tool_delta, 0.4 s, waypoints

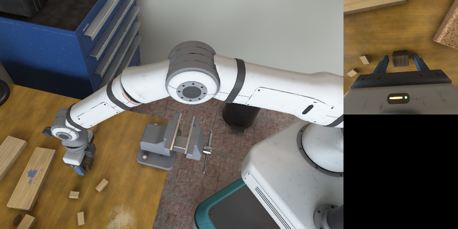R -245 800 372, -1 100 0, 19 0 98, 68. Camera 823, 4 81 58, 100 -5 0

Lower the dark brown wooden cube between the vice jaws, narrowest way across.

R500500500500500501457
